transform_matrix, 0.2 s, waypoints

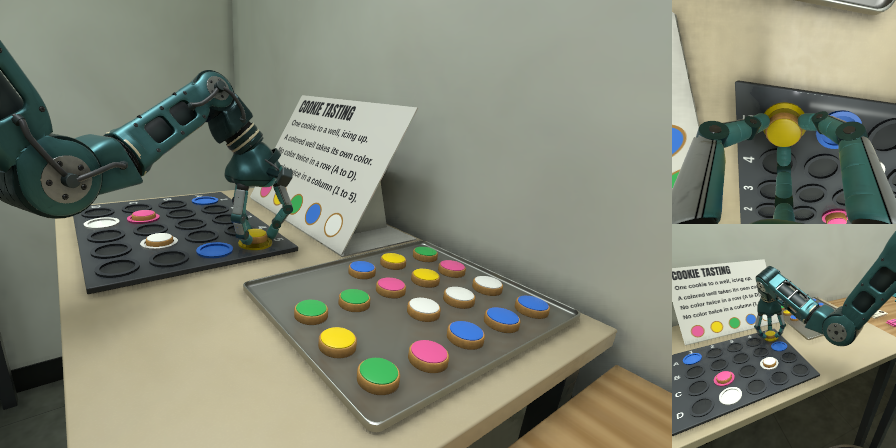R 518 77 36, 0 0 -100, -85 53 0, 40, tips 0 -28 152, 24 14 152, -25 14 152. Base. Camera 140 -502 296, 67 66 -33, 72 -70 5
matrix: -0.526 -0.851 0.002 0.518 -0.851 0.526 0.005 0.077 -0.005 0.001 -1.000 0.036; gripper: 0.040; thumb: 0.000 -0.028 0.152; index: 0.024 0.014 0.152; middle: -0.025 0.014 0.152
base: 0.000 0.000 0.000

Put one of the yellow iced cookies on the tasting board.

matrix: -0.526 -0.850 0.002 0.517 -0.850 0.526 0.001 0.076 -0.002 -0.001 -1.000 0.032; gripper: 0.025; thumb: 0.000 -0.021 0.149; index: 0.016 0.009 0.149; middle: -0.016 0.009 0.149
